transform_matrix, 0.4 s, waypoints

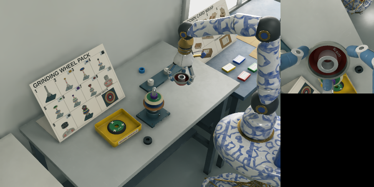R 432 -56 1067, 1 0 -100, -6 100 0, 69, tips 0 -42 146, 37 22 147, -36 21 146. Base. Camera 155 1184 2140, 26 -68 -68, -93 -36 0
matrix: -0.998 -0.057 0.009 0.432 -0.057 0.998 -0.004 -0.056 -0.008 -0.004 -1.000 1.067; gripper: 0.069; thumb: 0.000 -0.042 0.146; index: 0.037 0.022 0.147; middle: -0.036 0.021 0.146
base: 0.000 0.000 0.000

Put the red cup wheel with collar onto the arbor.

matrix: -0.998 -0.059 0.004 0.506 -0.059 0.998 -0.001 0.000 -0.004 -0.001 -1.000 1.085; gripper: 0.054; thumb: 0.000 -0.026 0.143; index: 0.017 0.010 0.141; middle: -0.016 0.009 0.141
